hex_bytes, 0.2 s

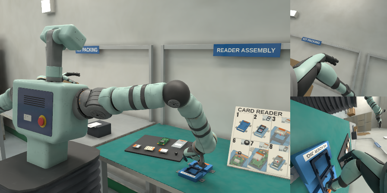R 218 520 1038, 35 82 45, -79 0 61, 43, tips 12 1 105, 12 77 106, 5 36 62. L -429 191 1520, 97 23 11, 0 44 -90, 81, tips 13 10 103, 18 -89 104, 3 -89 105. Base. Camera 566, 0 20 98, 100 1 0

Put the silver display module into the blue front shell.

777A197AF6658155BE78A8008008008008008008008008008028027FC800800800000800800800800800800800800800800800800
